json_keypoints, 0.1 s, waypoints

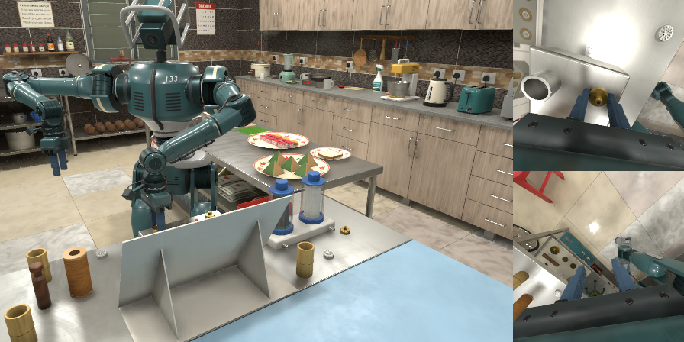R 302 -301 200, 0 0 -100, -99 -15 0, 47. L 512 111 109, 0 -1 -100, -74 -67 1, 32. Base. Camera 1472 484 648, -94 -8 -34, -9 100 0
{"right": {"points": [301.6, -300.7, 320.4, 335.0, -296.2, 200.5, 268.6, -306.0, 200.4]}, "left": {"points": [511.7, 112.2, 228.6, 492.4, 93.5, 108.7, 531.3, 128.6, 108.5]}, "base": [0.0, 0.0, 0.000]}

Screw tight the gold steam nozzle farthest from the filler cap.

{"right": {"points": [301.4, -300.7, 320.4, 334.9, -296.2, 200.5, 268.4, -306.1, 200.4]}, "left": {"points": [511.4, 112.3, 228.5, 496.5, 97.7, 108.6, 526.7, 124.8, 108.4]}, "base": [0.0, -0.1, 0.000]}
